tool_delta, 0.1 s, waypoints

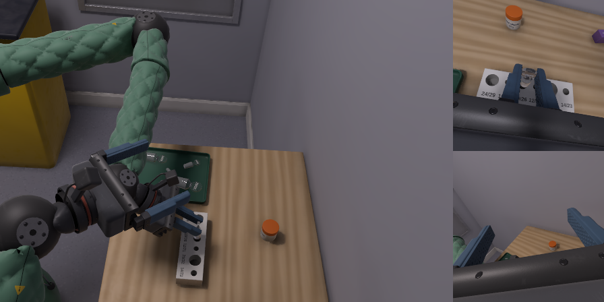R -46 547 429, 78 12 61, 61 4 -79, 110. L 22 866 531, 81 59 -5, -7 0 -100, 21. Camera 955, 8 75 66, 99 -11 0

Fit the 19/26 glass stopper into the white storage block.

R500500500500500500500 L496498504500500500480
